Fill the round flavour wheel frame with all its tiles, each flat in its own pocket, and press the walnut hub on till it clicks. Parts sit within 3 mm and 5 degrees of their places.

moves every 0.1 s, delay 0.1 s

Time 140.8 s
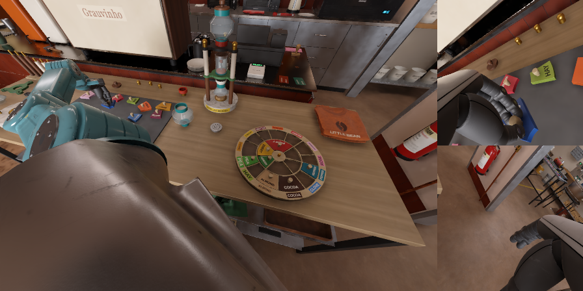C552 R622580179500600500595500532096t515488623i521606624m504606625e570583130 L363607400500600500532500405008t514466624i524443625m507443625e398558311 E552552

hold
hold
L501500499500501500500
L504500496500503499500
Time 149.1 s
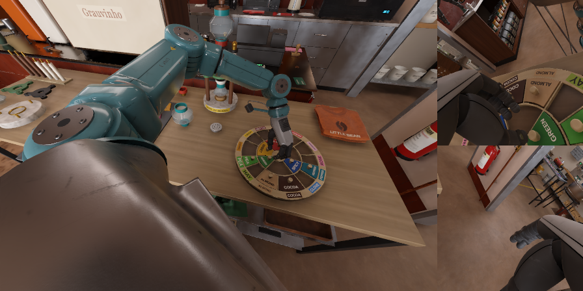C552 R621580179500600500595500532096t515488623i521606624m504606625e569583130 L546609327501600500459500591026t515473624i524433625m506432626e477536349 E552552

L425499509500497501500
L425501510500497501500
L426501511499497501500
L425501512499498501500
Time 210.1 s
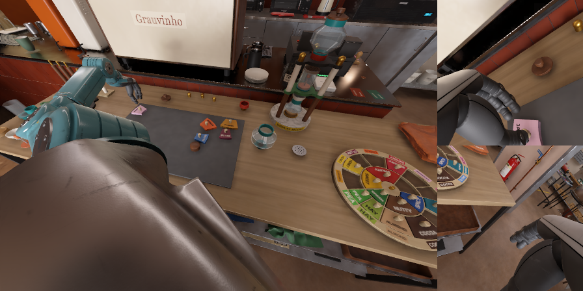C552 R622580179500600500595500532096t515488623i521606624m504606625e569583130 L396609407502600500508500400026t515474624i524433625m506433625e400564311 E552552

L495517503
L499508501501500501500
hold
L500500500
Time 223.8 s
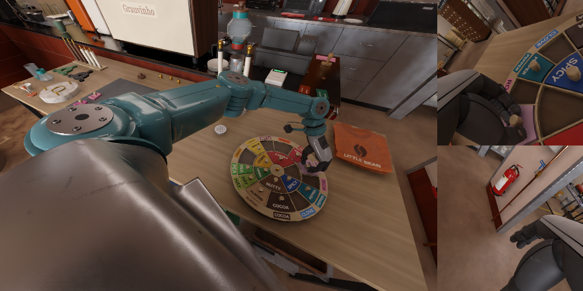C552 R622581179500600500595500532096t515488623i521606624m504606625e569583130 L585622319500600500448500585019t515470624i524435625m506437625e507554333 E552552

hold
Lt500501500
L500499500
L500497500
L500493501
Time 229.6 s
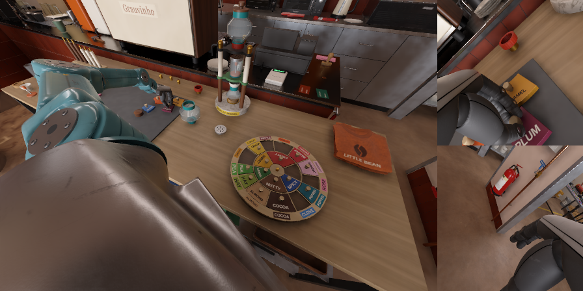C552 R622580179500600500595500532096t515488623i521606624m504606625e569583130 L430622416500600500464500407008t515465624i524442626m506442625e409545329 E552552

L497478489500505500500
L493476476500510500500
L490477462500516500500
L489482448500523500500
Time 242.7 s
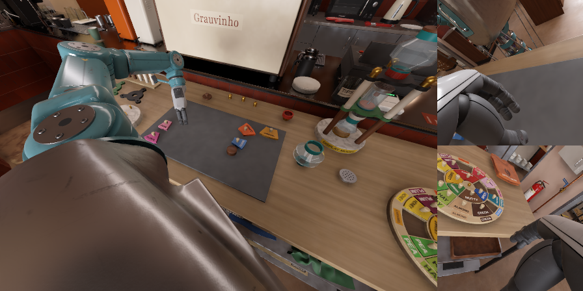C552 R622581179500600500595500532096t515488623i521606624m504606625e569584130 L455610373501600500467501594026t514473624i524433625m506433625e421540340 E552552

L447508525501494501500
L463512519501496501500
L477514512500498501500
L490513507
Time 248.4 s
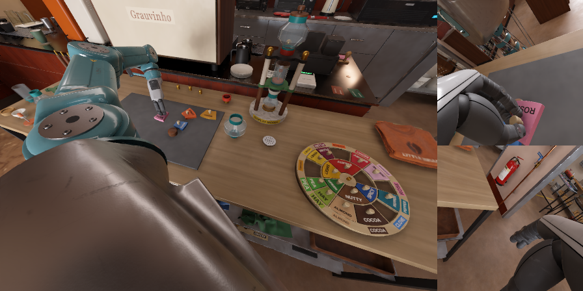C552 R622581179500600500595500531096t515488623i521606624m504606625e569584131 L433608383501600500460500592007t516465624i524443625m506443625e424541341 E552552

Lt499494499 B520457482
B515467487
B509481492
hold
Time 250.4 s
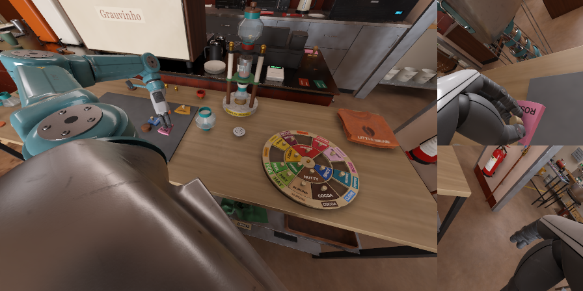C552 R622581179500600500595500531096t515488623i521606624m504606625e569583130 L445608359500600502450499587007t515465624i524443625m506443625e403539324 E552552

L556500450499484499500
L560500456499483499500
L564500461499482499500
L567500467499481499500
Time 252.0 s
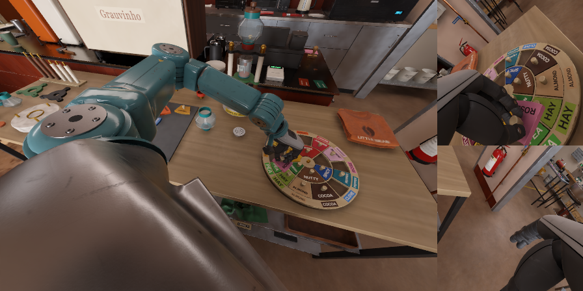C552 R622581179500600500595500531096t515488623i521606624m504606625e569583130 L558607318500600500400500491007t515465624i524443625m506443625e471545350 E552552

L576500503501478499500e571507472
L575501505500478499500e569506464
L573502506500478499500e566506456
L564506505501480499500e558507452
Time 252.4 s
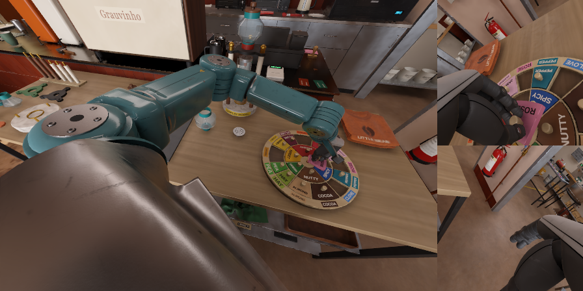C552 R622581179500600500595500531096t515488623i521606624m504606625e569583130 L590607319500600500408500461007t515465624i524443625m506443625e501548339 E552552

L555510505501484499500e550508449
L542514505501488500500
L529517503501491499500
L516517502501494499500
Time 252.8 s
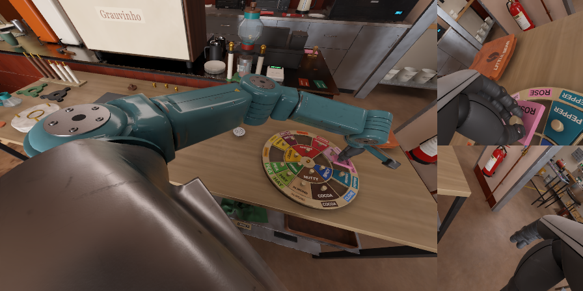C552 R622581179500600500595500531096t515488623i521606624m504606625e569584130 L613611321500600499420499440007t515465624i524443625m506443625e522551318 E552552

L507514501
L502508501
hold
hold
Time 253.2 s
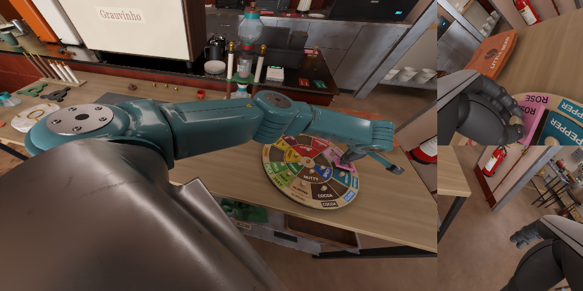C552 R622581179500600500595500532096t515488623i521606624m504606625e569584130 L618617322500600500423500436007t515465624i524443625m506443625e526554310 E552552

hold
L500502500500498500500
L500503500500496500500
L500505499
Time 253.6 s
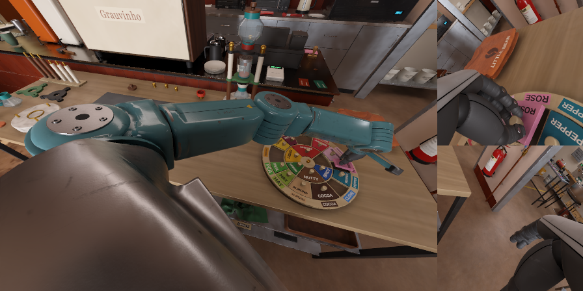C552 R622581179500600500595500532096t515488623i521606624m504606625e569584130 L618617322501600500424500435007t515465624i524443625m506443625e527554310 E552552

L500506499
L500507500
L500507500t502494499i499504499m500504498
L500506500
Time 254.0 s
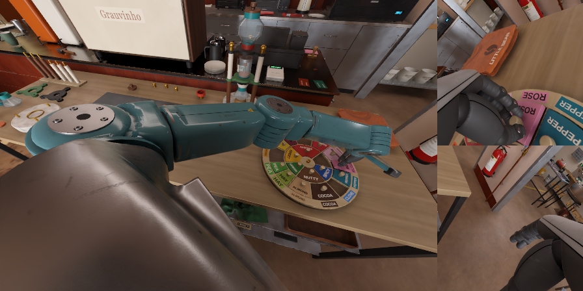C552 R622581179500600500595500532096t515488623i521606624m504606625e569584130 L618620322500600500425500433007t515465624i524443625m506443625e527556308 E552552

L500505500
L500504500
L500503500
hold
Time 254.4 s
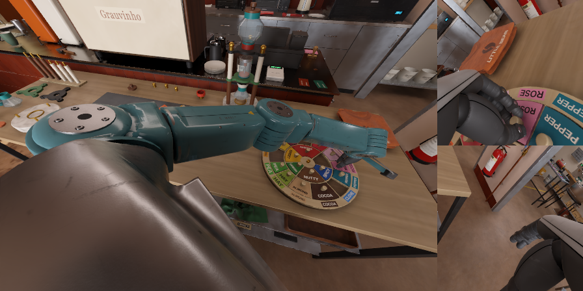C552 R622581179500600500595500532096t515488623i521606624m504606625e569584130 L618622322500600500425500433007t516466624i524443625m507444624e527557307 E552552

hold
Lt500496499i500502499m500501499
Lt500501500i500501500m500501500
Li500499500m500499500
Lt500502500i500498500m500498500
Lt500502500i500497500m500497500
Lt500503500i500497500m500497500
Lt500506500i500492500m500492500
Lm500492501
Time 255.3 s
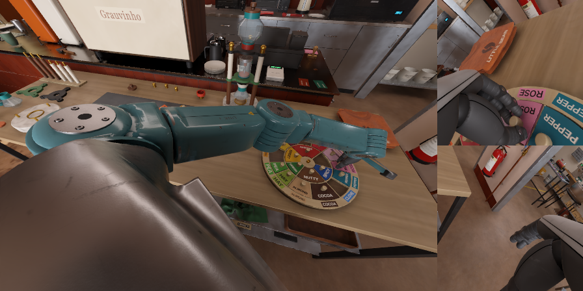C552 R622581179500600500595500532096t515488623i521606624m504606625e569584130 L618622322501600500425500433015t516470624i524439625m507440624e527557306 E552552

hold
Li499498500
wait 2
L500499500
hold
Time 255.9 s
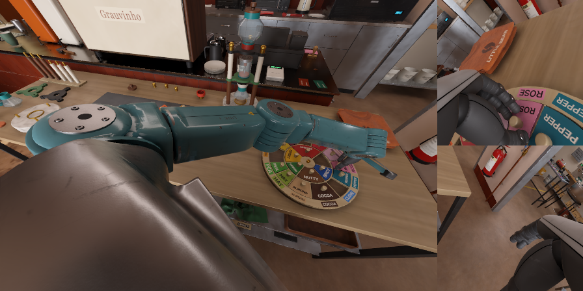C552 R622581179500600500595500532096t515488623i521606624m504606625e569584130 L618622322501600500425500433026t516474624i523433625m507433625e527557306 E552552

L500496500
L500491500
L498482501
L496472501
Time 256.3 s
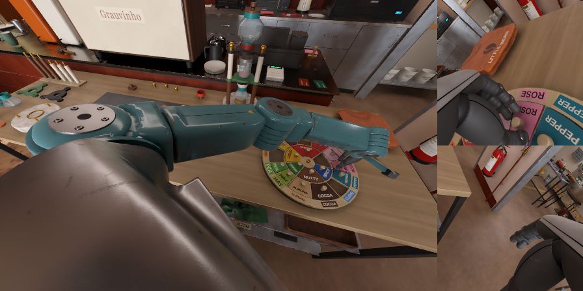C552 R622581179500600500595500532096t515488623i521606624m504606625e569584130 L618620322500600500425501433026t516474624i523433625m507433625e527556308 E552552

L488463504
L476456508500502501500e478474542
L461454514500504501500e466471551
L448456518499505501500e452474554
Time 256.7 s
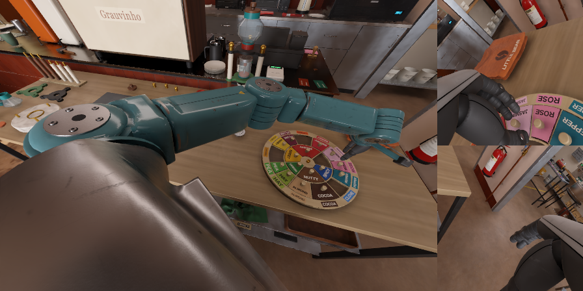C552 R622581179500600500595500532096t515488623i521606624m504606625e569584130 L612605323501600501425501434026t516474624i523433625m507433625e521548320 E552552

L439459520499505500500e443478551
L432465522500506501500e435481545
L429473523500506501500e431486537
L428484524499506501500e427493529
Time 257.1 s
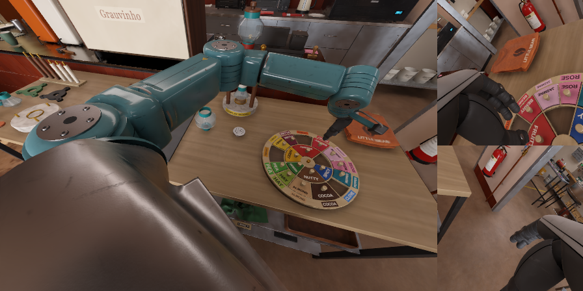C552 R622581179500600500595500532096t515488623i521606624m504606625e569584130 L588588331501600501420502440026t516474624i523433625m507433625e498538341 E552552

L428494524499506501500e424498521
L428499524499507501500e422500512
L429500524499507502500e420501504
L429500524499506501500e421501494
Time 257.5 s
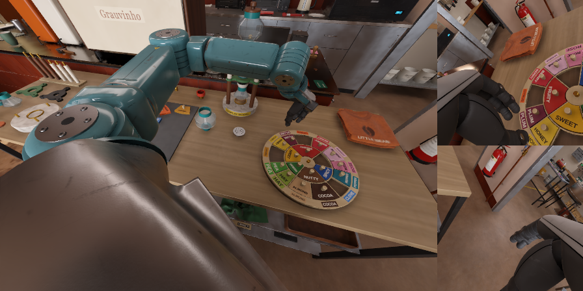C552 R622581179500600500595500532096t515488623i521606624m504606625e569584130 L558583341501600501415502448026t516474624i523433625m507433625e466537351 E552552

L429501524499506501500
L428501524500507501500
L428501524500507501500
L429500524500506501500
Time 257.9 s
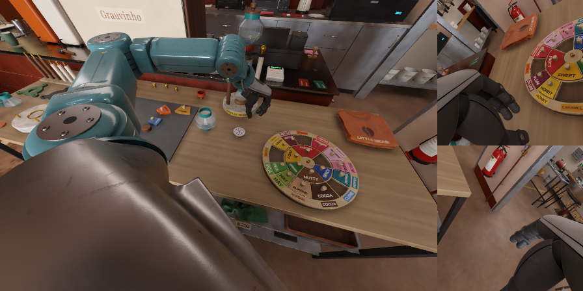C552 R622581179500600500595500532096t515488623i521606624m504606625e569584130 L528584352501600501410501456026t516474624i523433625m507433625e432538345 E552552

L430500523499506501500e443502461
L430500524500506501500e452505459
L430500524500506500500
L429500524500507500500
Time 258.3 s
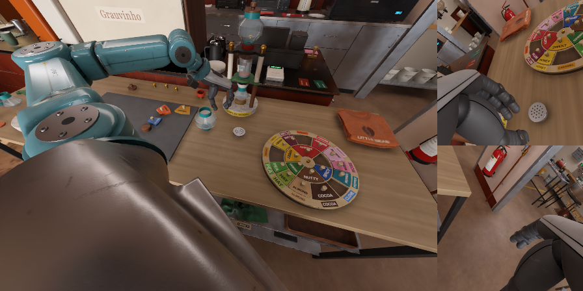C552 R622581179500600500595500532096t515488623i521606624m504606625e569584130 L497583362500600500407500464026t516474624i523433625m507433625e407538328 E552552

L429501524500507501500
L430501524500507501500e485507477
L430505524500507501500e490509483
L430514523500507501500e495508491
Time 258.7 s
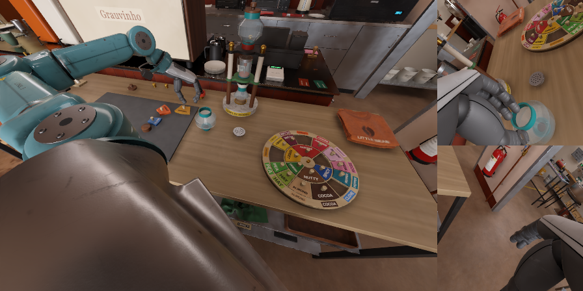C552 R622581179500600500595500532096t515488623i521606624m504606625e569584130 L467584372501600500404501473026t516474624i523433625m507433625e396540314 E552552

L430523523500507501500e499506498
L430532524500506501500e503507504
L434539523501506501500e508508514
Re501501501 L441543520501506501500e514509521
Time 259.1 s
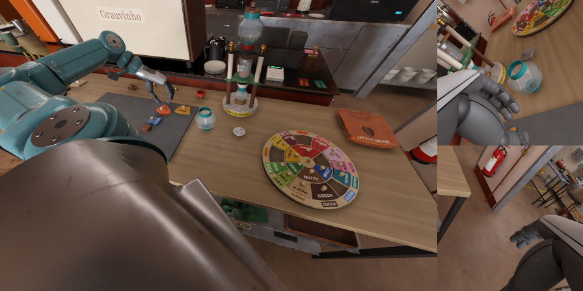C552 R622581179500600500595500532096t515488623i521606624m504606625e569584130 L437593382501600500402501482026t516474624i523433625m507433625e395544312 E552552

L453543517500505502500
L468540512500503502500
L482532507
L492522504501501502500
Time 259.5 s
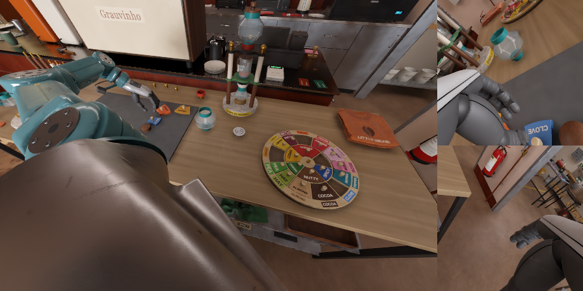C552 R622581179500600500595500532096t515488623i521606624m504606625e569584131 L417610388501600500401501489026t516474624i523433625m507433625e402547322 E552552

L497514502
hold
hold
L501500500500500500500
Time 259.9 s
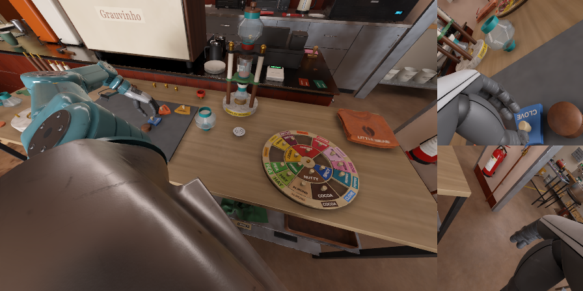C552 R622581179500600500595500532096t515488623i521606624m504606625e569584131 L414617389500600500401500489026t516474624i523433625m507433625e405549325 E552552

hold
L500500500
L500503501t500494500i500505500m500505500
L500508501t500489500i500510500
L500512500t500495500i500505500m500506500
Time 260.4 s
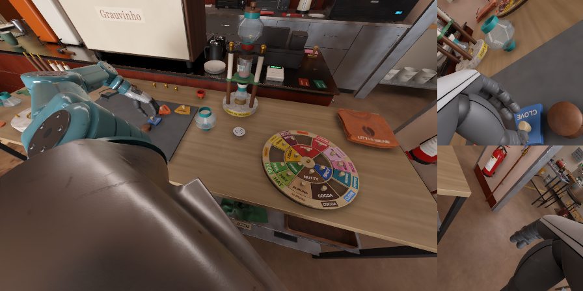C552 R622581179500600500595500532096t515488623i521606624m504606625e569584131 L414617389500600500401500489024t516473624i523434625m507434626e405549325 E552552

L500514500t500495500i500506500m500506500
L499512500t499500500i500501500m500501500
Lt500495499i500503499m500501499
Lt500492497i499504498m500502498
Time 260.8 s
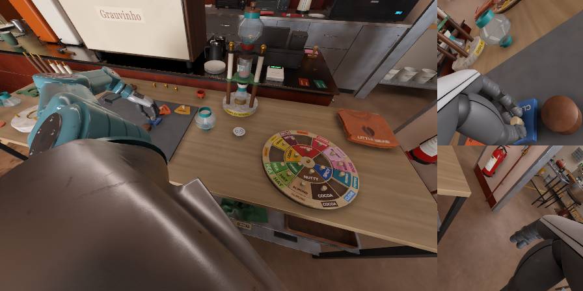C552 R622581179500600500595500532096t515488623i521606624m504606625e569584131 L414622389500600500401500489010t515466625i524441626m507441626e408551327 E552552

Lt501494498i500503499m500502499
L501500500
Lm500502499
Li499503499
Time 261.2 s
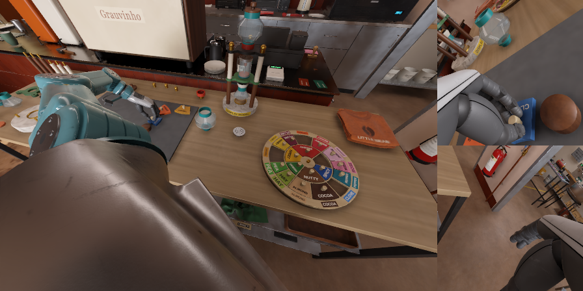C552 R622581179500600500595500532096t515488623i521606624m504606625e569584131 L414623389500600501401500489008t515464624i524442625m507440625e408551327 E552552

L500498500
L500494500
L501488498e493499495
L504482494499501500500
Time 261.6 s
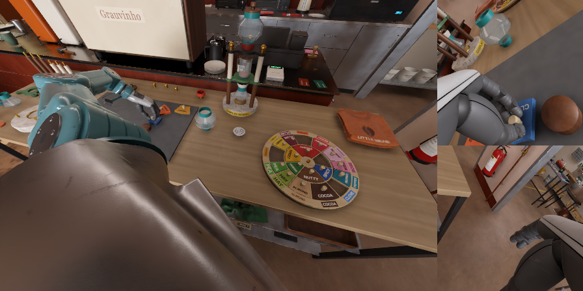C552 R622581179500600500595500532096t515488623i521606624m504606625e569584131 L414622390500600500401500489008t515464624i524442625m507441625e407551327 E552552

L511478487500503500500
L521476476500505500500
L531477465500506500500
L541482456500508500500
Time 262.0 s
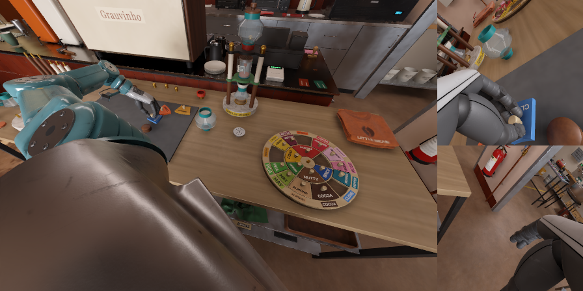C552 R622581179500600500595500531096t515488623i521606624m504606625e569584131 L419614384500600500400500494008t515464624i524442625m507441625e400549318 E552552

L549489451500510499500t501494498i499504499m499503499
L554495449500511499500
L556499450499510499500
L558501451499510499500m500503499e497500492
